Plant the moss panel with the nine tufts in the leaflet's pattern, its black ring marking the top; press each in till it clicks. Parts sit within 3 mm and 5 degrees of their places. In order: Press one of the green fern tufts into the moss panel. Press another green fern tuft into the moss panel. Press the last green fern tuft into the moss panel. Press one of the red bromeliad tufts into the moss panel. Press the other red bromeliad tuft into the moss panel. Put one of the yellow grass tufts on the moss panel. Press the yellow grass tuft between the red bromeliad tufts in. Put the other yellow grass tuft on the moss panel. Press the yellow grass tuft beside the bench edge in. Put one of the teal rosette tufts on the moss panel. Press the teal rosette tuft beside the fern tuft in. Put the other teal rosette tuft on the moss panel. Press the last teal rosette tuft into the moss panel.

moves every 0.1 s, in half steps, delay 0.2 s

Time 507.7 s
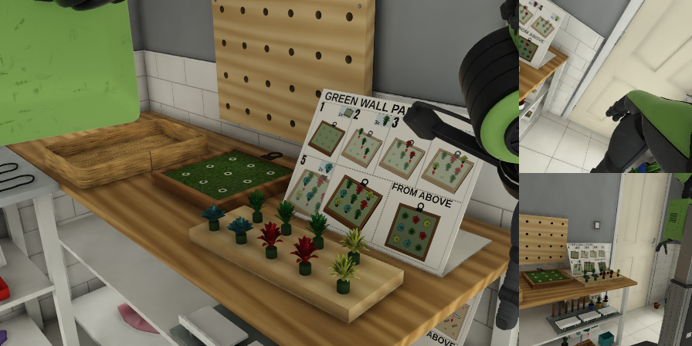C521 R566569351500600500585500552096t515488623i521606624m504606625r487607622e559458304

hold
B500500502
B500500507
B500500515
B500500522
R500500502 B500500529
B500500536
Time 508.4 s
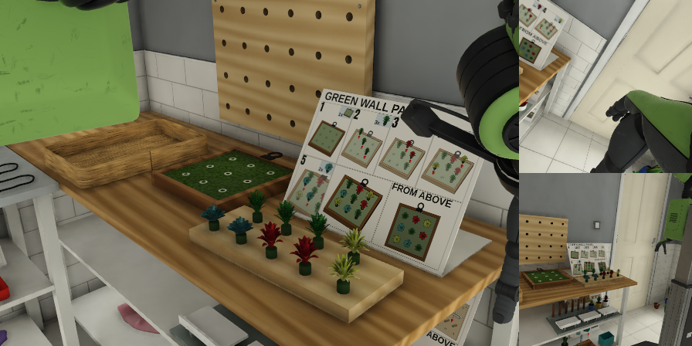C521 R566569356500600500583500556096t515488623i521606624m504606625r487607622e561458308

R500500502 B500500543
B500500549
R499500502 B500500554
B500500559
B500500565
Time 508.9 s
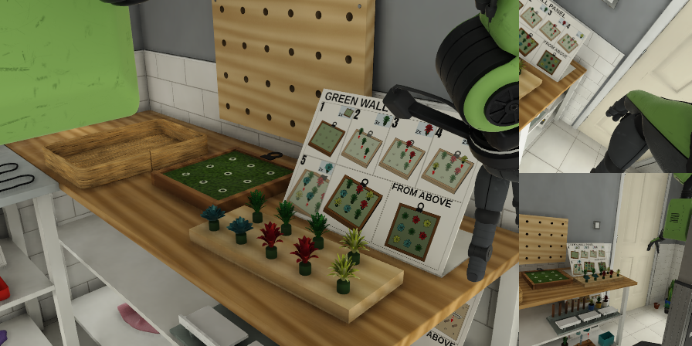C521 R564569376500600500573500569096t515488623i521606624m504606625r487607622e566457329

B500500570
B500500573
R499498502 B500500576
B500500579
B500500582
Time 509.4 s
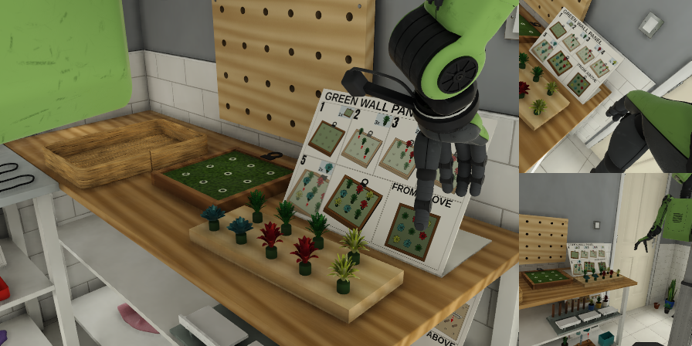C521 R553569406500600500552500585096t515488623i521606624m504606625r487607622e568457362

B500500584
B500500585
B500500584
B500500584
B500500583
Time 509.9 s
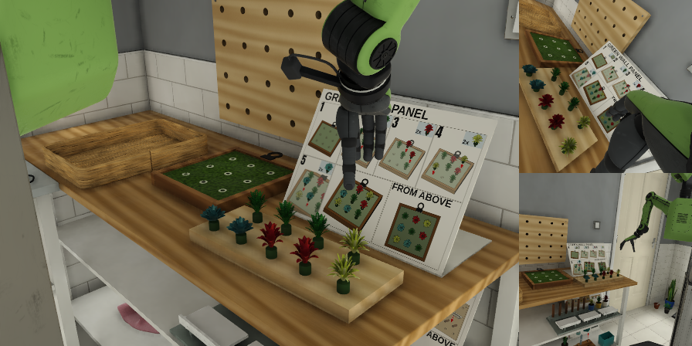C521 R531569437500600500523500597096t515488623i521606624m504606625r487607622e559457400

B500500582
B500500580
B500500577
B500500574
B500500569
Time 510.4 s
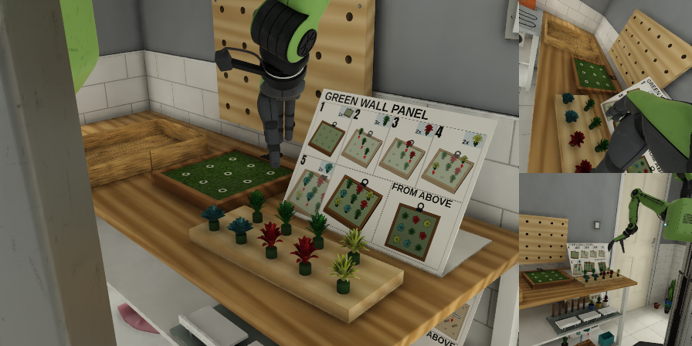C521 R502569459500600500493500600096t515488623i521606624m504606625r487607622e539457432

B500500565
B500500561
R502500500 B500500555
B500500549
B500500542
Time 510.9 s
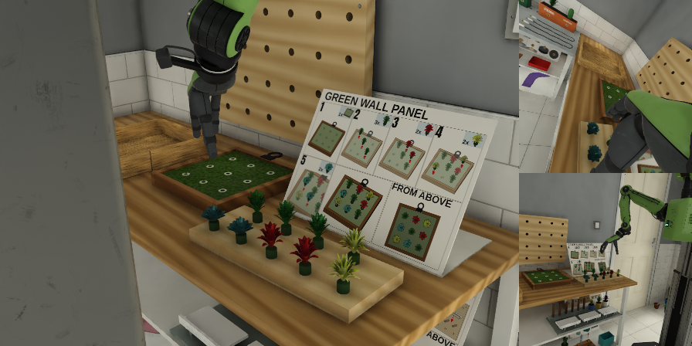C521 R475569470500600500469500595096t515488623i521606624m504606625r487607622e518457452

B500500536
B500500530
B500500523
B500500515
R502500500 B500500508
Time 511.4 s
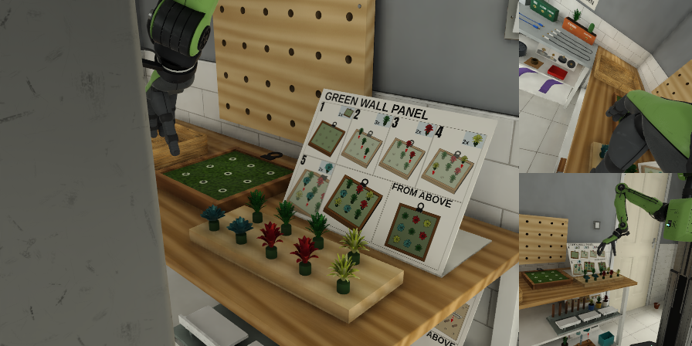C521 R460569473500600500457500590096t515488623i521606624m504606625r487607622e505457460

B502500502
B507500500
R500500500 B516500499
B524500500
B532500500
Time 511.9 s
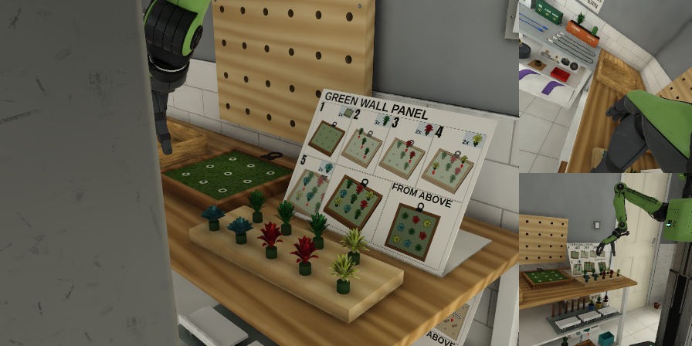C521 R457569475500600501456499590096t515488623i521606624m504606625r487607622e503458464

B540500500
B547500500
B553500500
B558500500
B562500501
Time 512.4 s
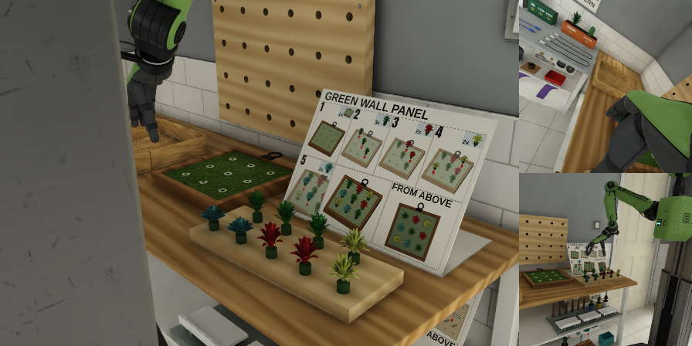C521 R447569496500600500456500590096t515488623i521606624m504606625r487607622e493458484

B566500501
B569500501
B570500500
B570500501
B570500501
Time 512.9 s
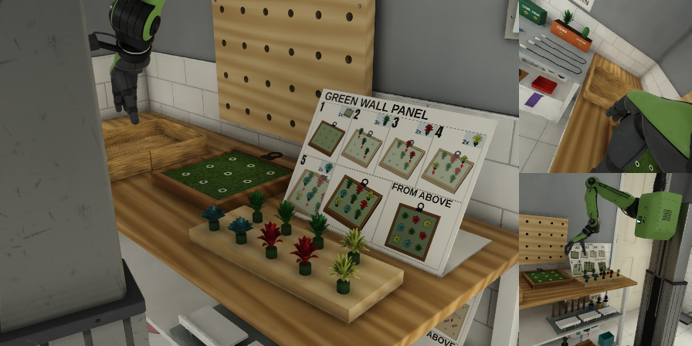C521 R431569528500600500456500590096t515488623i521606624m504606625r487607622e477458517

B569500501
B567500500
B563500500
B558500500
B553500501
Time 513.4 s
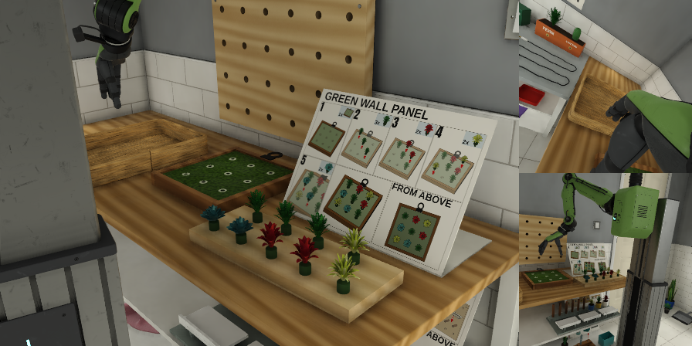C521 R414570561500600500455500590096t515488623i521606624m504606625r487607622e460458550

B547500501
B540500500
B533500500
B525500500
B517500500
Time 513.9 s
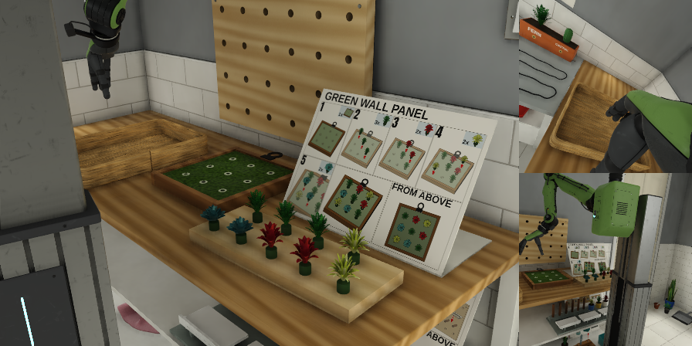C521 R404570582500600500455500589096t515488623i521606624m504606625r487607622e451458568

B508500500
B502500498
B500500491
B500500480
B500500470
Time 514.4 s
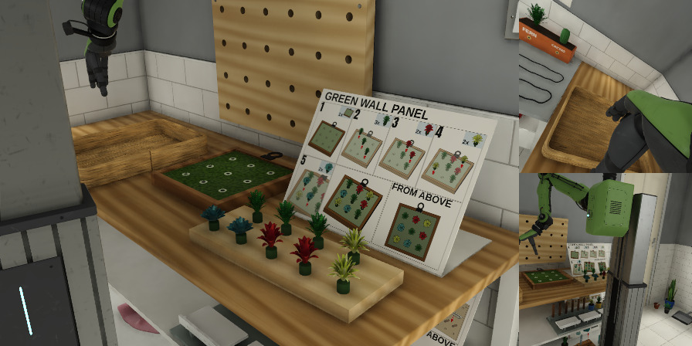C521 R402569587500600500456500590096t515488623i521606624m504606625r487607622e448458575

R502500501 B500500462
B500500453
B500500446
R501500498 B500500439
B500500433
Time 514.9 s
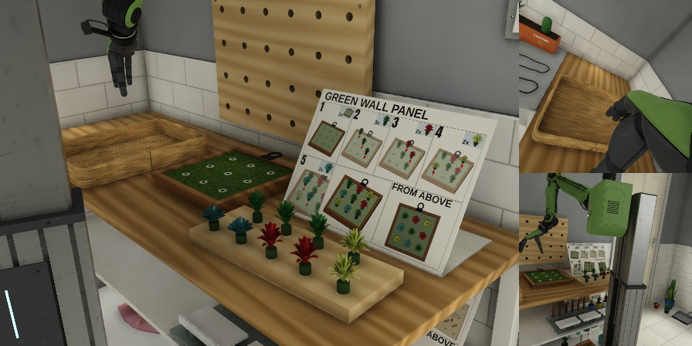C521 R420569583500600500470500596096t515488623i521606624m504606625r487607622e465458564

B500500428
B500500424
B500500421
B500500420
B500500419
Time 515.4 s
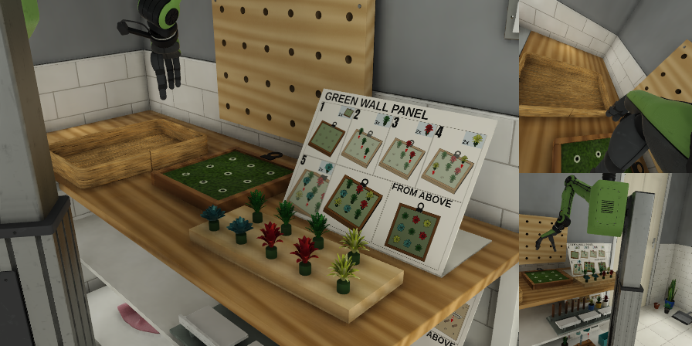C521 R451570570500600500497500600096t515488623i521606624m504606625r487607622e488458540

B500500419
B500500420
B500500423
B500500427
B500500433
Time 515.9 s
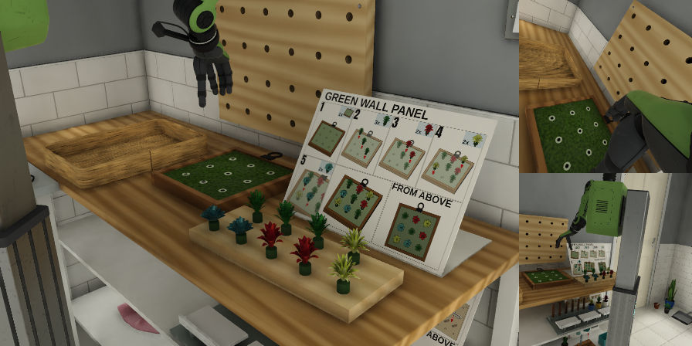C521 R479570547500600500527500596096t515488623i521606624m504606625r487607622e506458507

B500500440
B500500447
B500500454
B500500462
R499500502 B500500471
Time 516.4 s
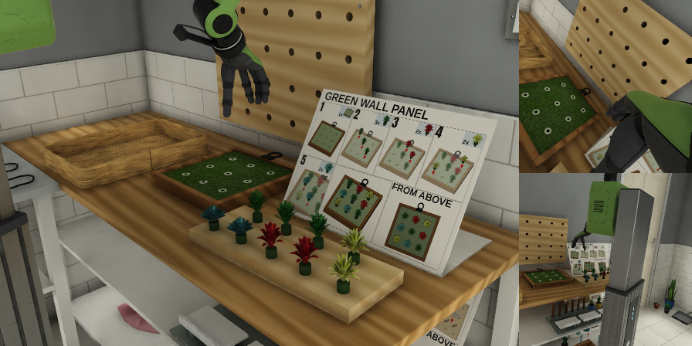C521 R494569525500600500548500588096t515488623i521606624m504606625r487607622e512458481

B500500480
R499500502 B500500490
R499500502
hold
hold
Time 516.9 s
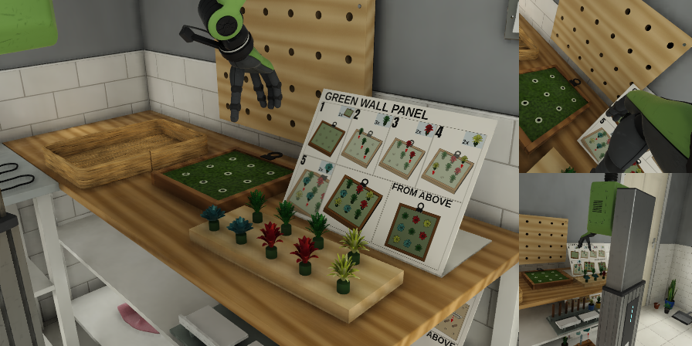C521 R498569519500600500553500585096t515488623i521606624m504606625r487607622e512458473

hold
R501500498t500501500i500499500m500499500r500499500
R506502490501498504500t500509501i500491501m500491500r500491500
R510506483504494507500t500511501i500487501m500488500r500488500
R514508474508490508500t500514501i500486501m500488500r500488500
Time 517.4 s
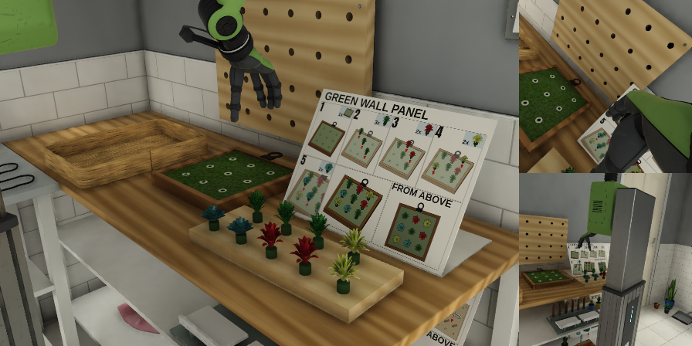C521 R498570519500600500553500585096t515489623i521604625m504606625r487606622e512458473

R516512472514488507500t500503500i500499500m500499500r500494500
R514518472519490504500t500513501i500494501m500497500r500494500
R510522475522494497500t500504500i500498500m500496500r500497500
R509526477520498491500r500497500
R507532480517500486500t500500499i500502500m500499500
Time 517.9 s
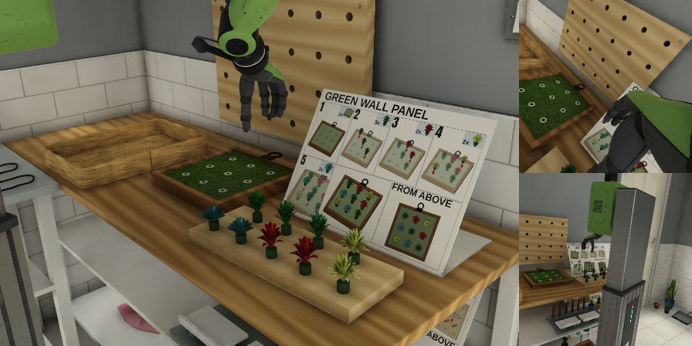C521 R502574512495599514545490589069t515507625i521589626m504593625r488590622e514482430

R509538479512502481500t501517499i500493500m500495500
R510542481507506478500t500499500i500499500m500498500
R510542483500508475500i500500499
R511544485494510473500
R509542487485510473500
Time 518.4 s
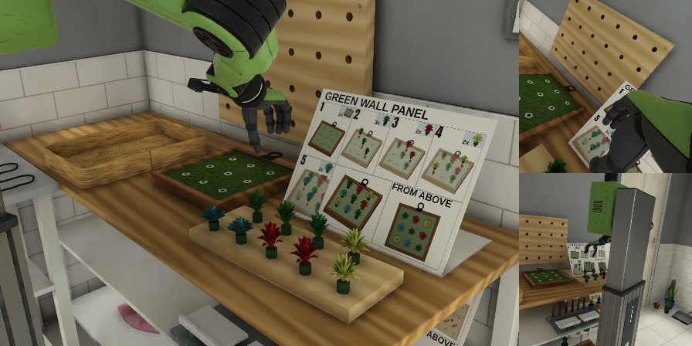C521 R505584507513596523545474585063t515509625i521587626m504588625r488589622e493519405

R510540489478510476500
R510536491473508480500
R511536493470506485500
R512534491466504488500
R512532491467500491500
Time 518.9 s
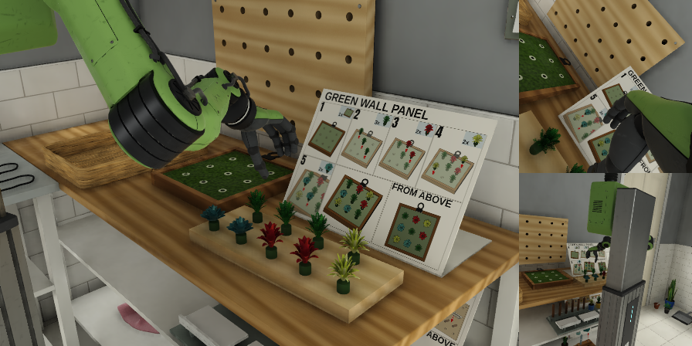C521 R509594503534594501547482586068t515506624i521588625m504588625r488589622e470547408

R513538487478496495500
R514546482489496498500
R512546481496496499500
R505538488498494500500
R501520496
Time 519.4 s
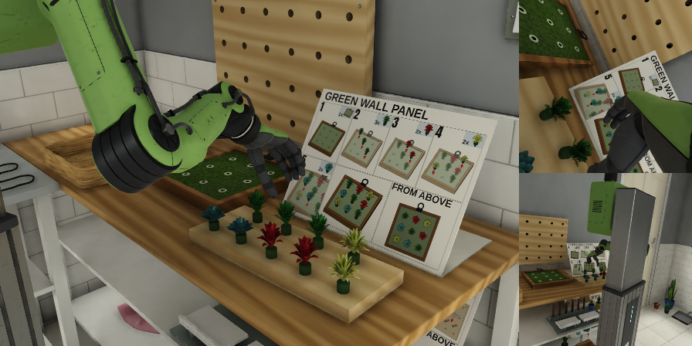C521 R512605498537592485544496590068t515506624i521588625m504588625r488589622e464554413

R500506500
hold
hold
R500524500500496500500t500504500i500495500m500496500r500496500
R500550500500492500500i500494500m500495500r500495500
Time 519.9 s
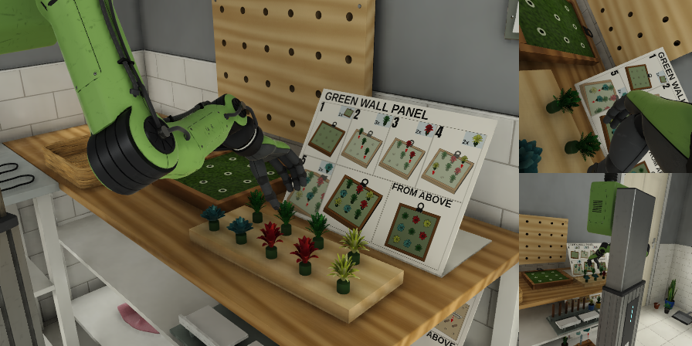C521 R513608498538592486543496590068t515506624i521588625m504588625r488589622e463554413

R500562500500492500500t500505500i500494500m500495500r500495500
R500560502502494500500t500504500i500495500m500495500r500495500
R500550500502496500500t500504500i500495500m500495500r500495500
R500534500500498500500t500504500i500495500m500495500r500495500
R500518500500498500500t500504500i500495500m500495500r500495500
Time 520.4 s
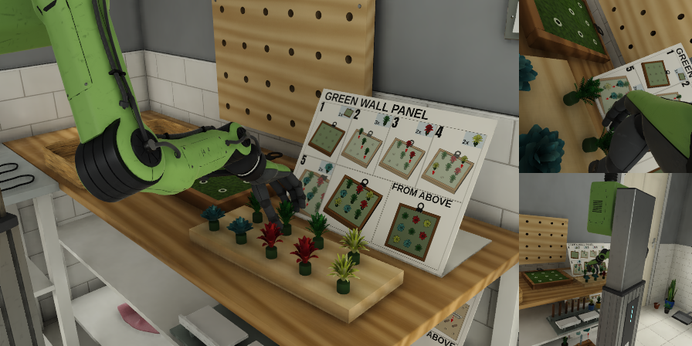C521 R513623498538592488538496593054t515512624i521580625m504581625r488581622e457559417

Rt500504500i500495500m500495500r500495500
Rt500504500i500495500m500495500r500495500
Rt500504500i500496500m500495500r500495500
Rt500504500i500496500m500495500r500495500
Rt500504500i500496500m500495500r500495500
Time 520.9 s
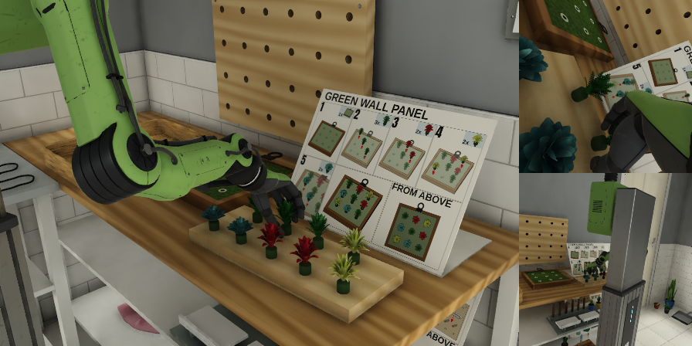C521 R513625498539592489537496593040t515518625i521572625m504573625r488574622e456560417

Rt500505500i500496500m500495500r500495500
Rt500505500i500496500m500495500r500495500
Rt500505500i500496500m500495500r500495500
Rt500505500i500496500m500495500r500495500
Rt500505500i500496500m500495500r500495500
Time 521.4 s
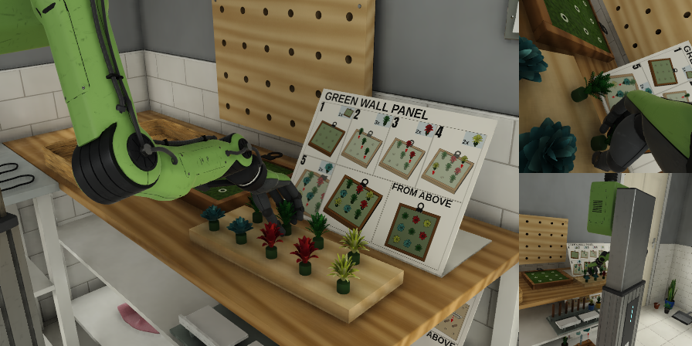C521 R513625498539592489537496593027t515524625i521566625m504565625r488566622e456560417

Rt500505500i500496500m500495500r500495500
Rt499505500i500496500m500495500r500495500
Rt499501500i500495500m500494500r500495500
Rt500505498i500498499m500499499r500496500
Rt501512496i500496498m500498498
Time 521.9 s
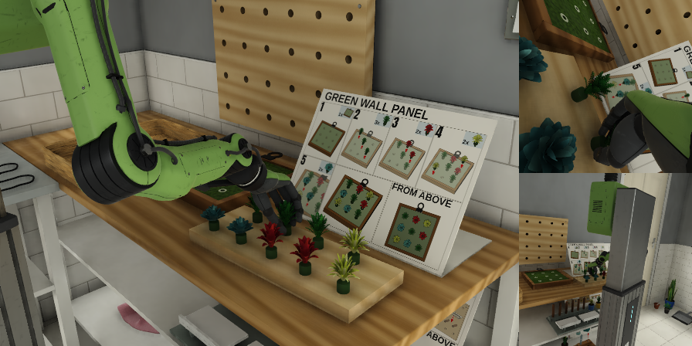C521 R513625498539592489537496593017t515529625i521561626m504559626r488558622e456560417

Rt502519494i500493497m500497497
Ri499491497m500495498
R498496500
R498478500500502500500i499490497r500497499
R500458500500504500500
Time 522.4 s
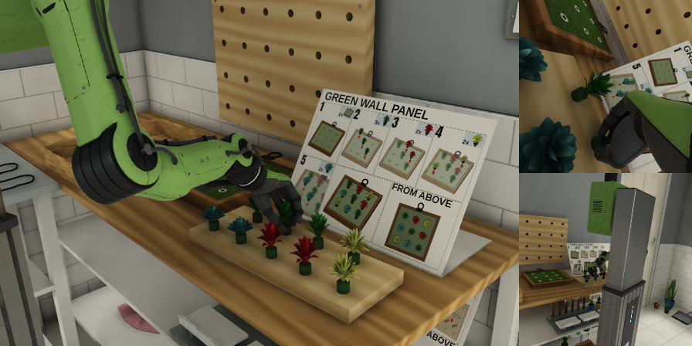C521 R513625498539592489537496593014t516531624i521562625m504559625r488556622e456560417

R500438500500506500500
R500424500500510500500
R500424502500512500500r500501500
R500430502500512500500
R500440502498512499500
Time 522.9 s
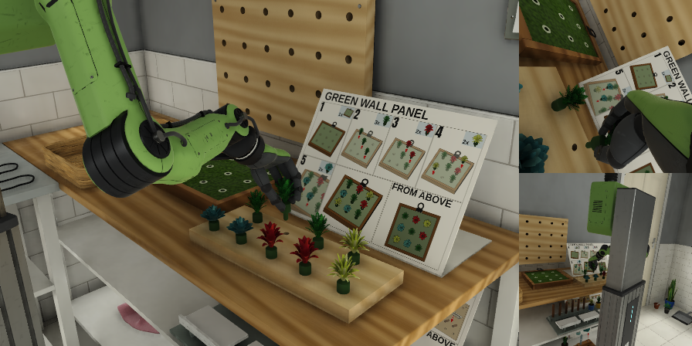C521 R513608498537592486543496590014t516531624i521562625m504559625r487554621e463554413

R500454502498510499500r500498499
R500474502500506500500
hold
hold
hold
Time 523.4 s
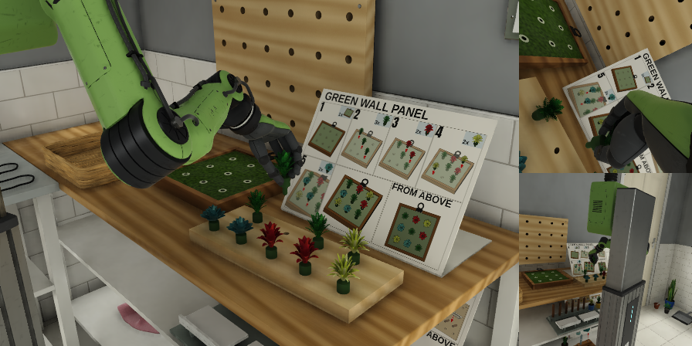C521 R513598498537592483550496587014t516531624i521562625m504559625r487554621e467552413

B500500505
B500500519
Rt500515495 B500500536
B500500545
B500500542
B500500528
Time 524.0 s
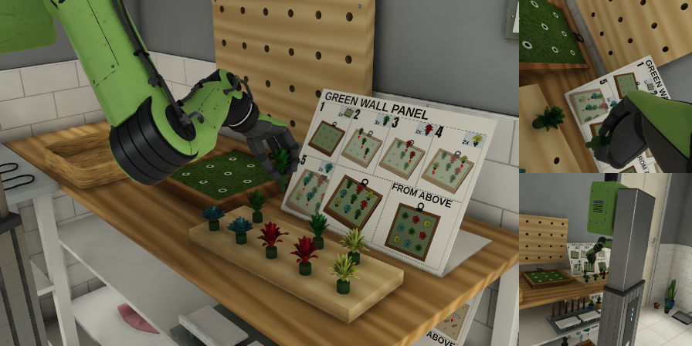C521 R510598507538592486543496590014t516531624i521562625m504559625r487554621e472552420

hold
hold
hold
hold
R500500500
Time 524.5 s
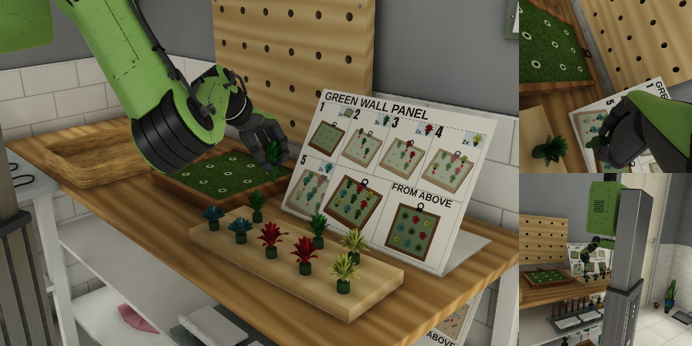C521 R507598515539592489537496593014t516531624i521562625m504559625r487554621e474552424

Rt499515495m501495497r501500500
hold
hold
R484500520500494500500
R467500543500488500500
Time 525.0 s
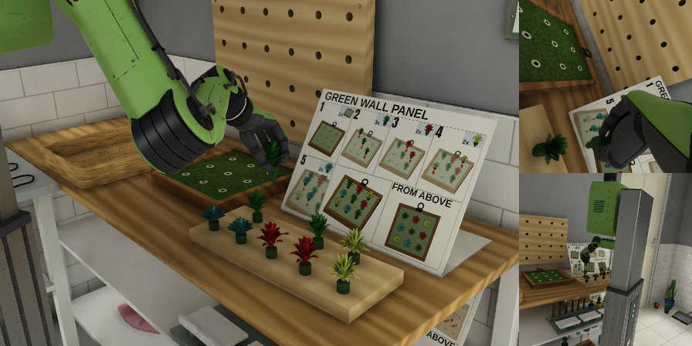C521 R507598515539592488537496593014t515531624i521561625m504559625r488554621e474552424

R451498561502484500500
R440498574502480501500
R435500579504478501500
R435502581504476501500
R435502581502476501500
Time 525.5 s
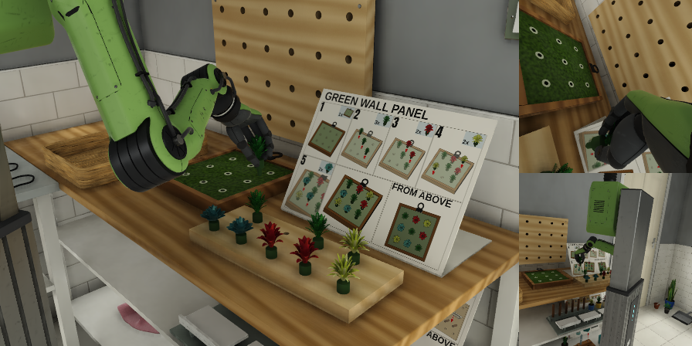C521 R498598527539592494526495596014t515531624i521561625m504559625r488555621e461564435

R435504581502476501500t501515495i500490496m500495498r499500500
R438522576502476500500
R446540566500478500500
R461556544498484500500
R479564524
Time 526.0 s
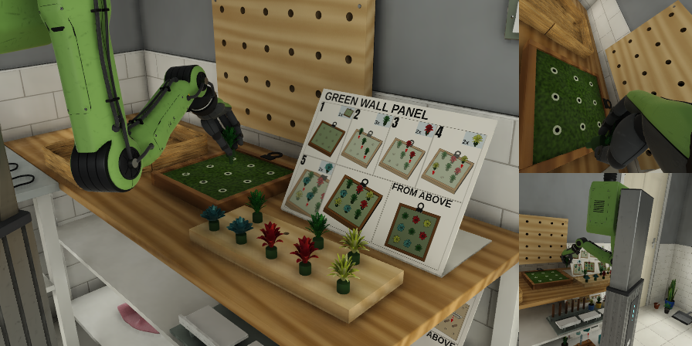C521 R480602551539592505502493600014t515531624i522561625m504559625r487555621e436574460

R490556511t501515496i499490497r501499500
R495542503
R498522499500500500500
R498508499
hold
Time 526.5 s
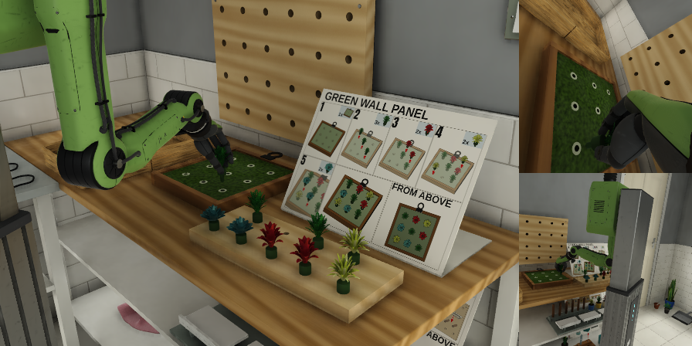C521 R476615556539592507497494600014t515531624i521561625m504559625r488555621e432574462

hold
R502504500500502502500
R502510500501506504500
R502514500
R500514500500502502500
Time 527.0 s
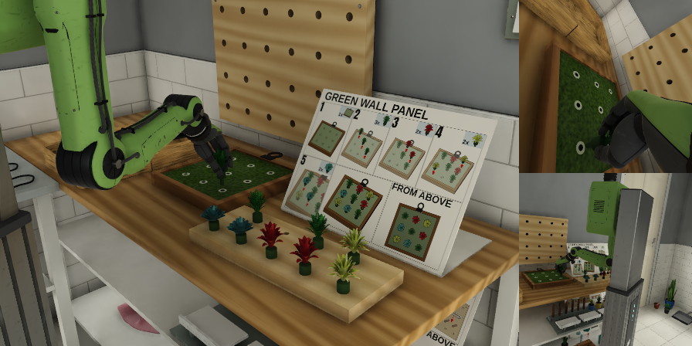C521 R476616556538592506498494600014t515531624i521561625m504559625r488554621e433574461

R500518500
R500522500
R500516500
hold
R500500500
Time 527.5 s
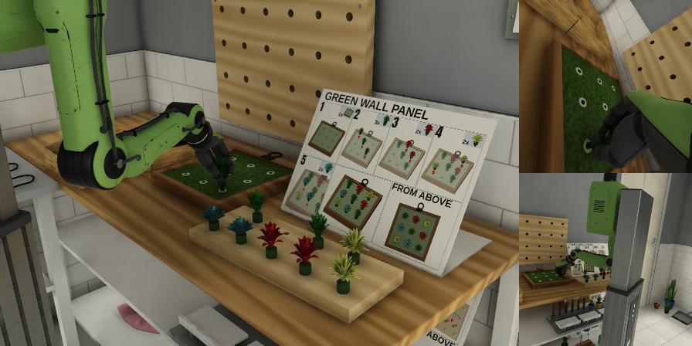C521 R476621555536593506500494600014t515531624i521561625m504559625r488554621e433574461

hold
Rt503519494i499488496r500498499
R500508500t504528489i499483493m500492497r500497498
R500516500t504529488i499482493
R500522498t503529488i499481492m501491497r500498499
R499526496m501493497r500499500
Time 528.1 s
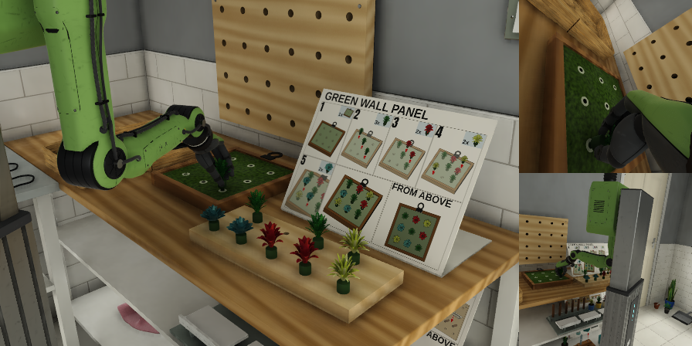C521 R476622555537593506500494600013t516532624i521561625m504558625r488553621e433574461

R496534493t503529488m501494498
R496544491t503530487i497483494m500493497
hold
hold
R500526498
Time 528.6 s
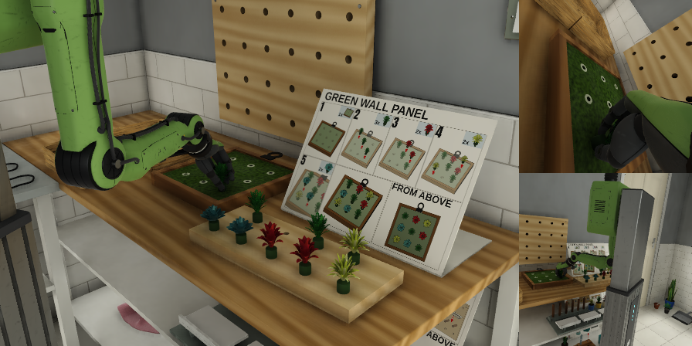C521 R476625555538592509500491600012t515533624i521561625m503557624r488553620e433574461

R500512500
R501502504
R501494504
R501494504
hold
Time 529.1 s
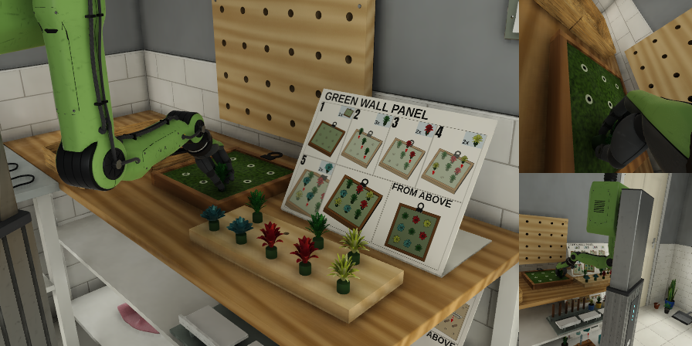C521 R476624555537593506500493600012t515532624i521561625m503557624r487553620e433574461

hold
R501494504t501516495i500491497m501497499
R501492504t500499500i500499500m500499500r500499500
Rt500499500i500502500m500501500r500502500
Rt500498500i499503500m500503500r500503500
Rt500498499i500504500m500505500r500505500
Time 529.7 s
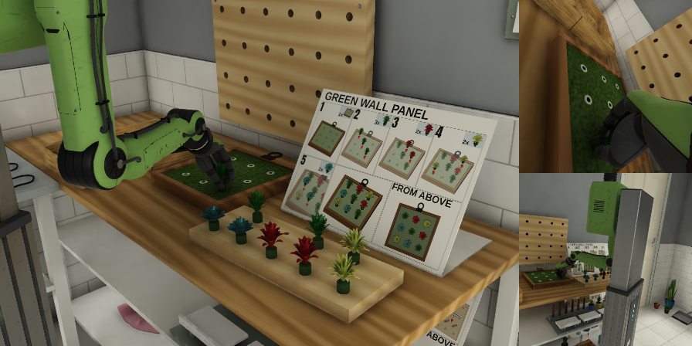C521 R476623556536593506500494600016t515529625i521562626m503556624r488553620e433574462

R502498500t500495499i500508500m500510500r500513501
R502498500t500485500i500515500m500516501r500517501
Rt500480500i500521500m500522501r500521501
R500498500t500482501i500517500m501519501r500522500
Rt500490500m501514500r500515500
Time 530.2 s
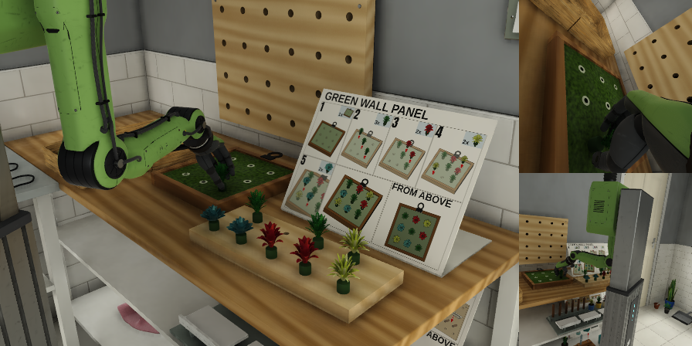C521 R477623556537593506500493600039t515519624i521575626m503571625r487569621e433574462

R500496500r500509500
R500494500
R500492500r500502500
R498488499
R498474499
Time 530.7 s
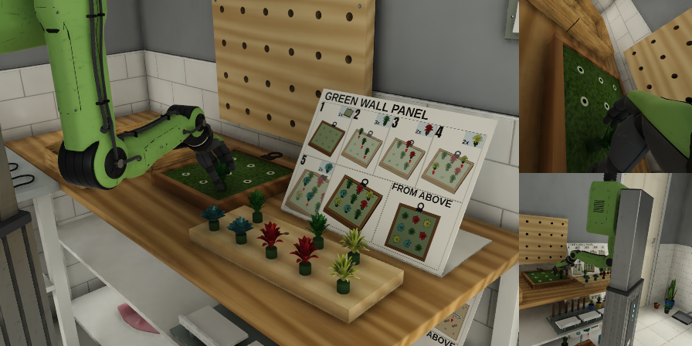C521 R477621556537593506500493600068t515505624i521588626m504588625r487588622e433574462

R500456498
R506432492502502500500
R513422478504506499500
R527440448502512500500
R541470420500516498500
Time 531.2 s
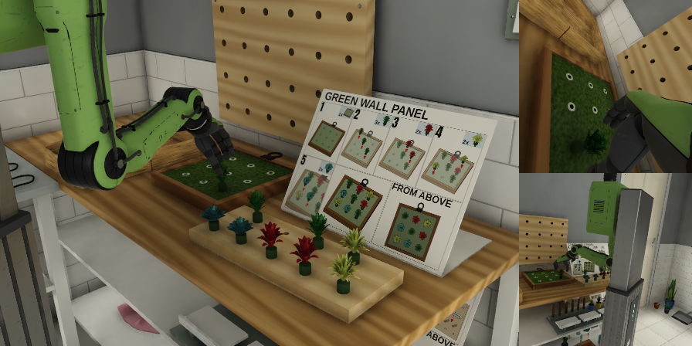C521 R478607554537593507502492600069t515505624i521588626m504589625r487589622e434574460

R548488408497516497500
R550496406495516497500
R551500405495514497500
R550502410495512497500
R545504419496510499500
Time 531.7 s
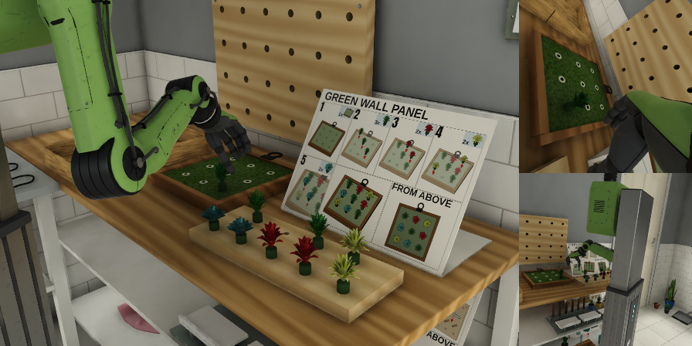C521 R489603530539592499516494599069t515505624i521588626m504589625r487589622e450567435

R537508432
R526518455
R516524473498498500500
R508518490
R501506498
